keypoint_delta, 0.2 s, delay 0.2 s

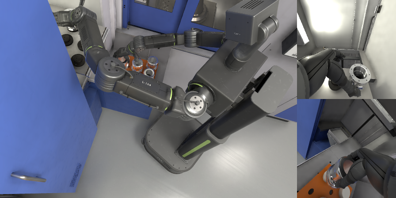R -37 1130 744, 0 100 0, -100 0 7, 69, tips 12 -1 105, 17 83 106, 3 77 107, -11 79 102, -23 79 90. L -287 790 750, -7 74 67, 99 0 11, 81, tips 13 15 100, 18 -94 102, 3 -95 103, -10 -95 99, -23 -93 82. Base. Camera 1872, 10 91 40, 99 -11 0

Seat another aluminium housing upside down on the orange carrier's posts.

R502512499481502499510499496t501542496i498473502m502484497r500500500l500501499 L498515514t500501500m500500500r500500500l500500500 B500500500
